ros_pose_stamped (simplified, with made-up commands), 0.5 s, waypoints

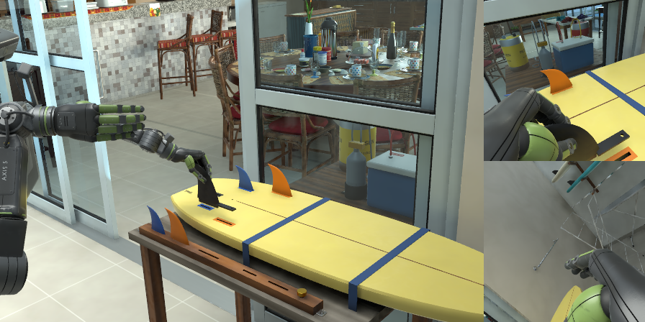R 409 -336 1355, 85 51 -13, 52 -85 11, 96, tips 15 -12 123, 21 106 124, 4 106 125, -13 107 122, -28 104 102. L 601 276 952, 40 -36 -85, -85 -50 -18, 0, tips 15 -38 124, 21 -55 125, 4 -52 125, -12 -48 122, -28 -51 109. Base. Camera 501 -1487 1630, 12 94 -33, 99 -14 -5
right_pose: {position: {x: 0.4095, y: -0.3356, z: 1.3547}, orientation: {x: -0.713, y: -0.238, z: -0.644, w: 0.141}}
right_gripper: {position: 0.0960}
right_thumb: {thumb_x: 0.0149, thumb_y: -0.0120, thumb_z: 0.1231}
right_index: {index_x: 0.0211, index_y: 0.1056, index_z: 0.1242}
right_middle: {middle_x: 0.0039, middle_y: 0.1063, middle_z: 0.1253}
right_ring: {ring_x: -0.0125, ring_y: 0.1067, ring_z: 0.1216}
right_little: {little_x: -0.0282, little_y: 0.1044, little_z: 0.1022}
left_pose: {position: {x: 0.6009, y: 0.2763, z: 0.9515}, orientation: {x: 0.822, y: -0.497, z: 0.273, w: 0.053}}
left_gripper: {position: 0.0004}
left_thumb: {thumb_x: 0.0155, thumb_y: -0.0379, thumb_z: 0.1241}
left_index: {index_x: 0.0213, index_y: -0.0549, index_z: 0.1254}
left_middle: {middle_x: 0.0039, middle_y: -0.0517, middle_z: 0.1251}
left_ring: {ring_x: -0.0121, ring_y: -0.0478, ring_z: 0.1216}
left_little: {little_x: -0.0279, little_y: -0.0507, little_z: 0.1087}
base: {forward: 0.0000, left: 0.0000, turn_left: 0.000}

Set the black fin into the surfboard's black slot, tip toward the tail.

right_pose: {position: {x: 0.4095, y: -0.3349, z: 1.3548}, orientation: {x: -0.713, y: -0.238, z: -0.645, w: 0.141}}
left_pose: {position: {x: 0.6200, y: 0.4200, z: 0.9542}, orientation: {x: 0.822, y: -0.497, z: 0.273, w: 0.054}}
left_gripper: {position: 0.0000}
left_thumb: {thumb_x: 0.0162, thumb_y: -0.0508, thumb_z: 0.1197}
left_index: {index_x: 0.0202, index_y: -0.0478, index_z: 0.1229}
left_middle: {middle_x: 0.0042, middle_y: -0.0483, middle_z: 0.1236}
left_ring: {ring_x: -0.0118, ring_y: -0.0461, ring_z: 0.1208}
left_little: {little_x: -0.0279, little_y: -0.0512, little_z: 0.1088}
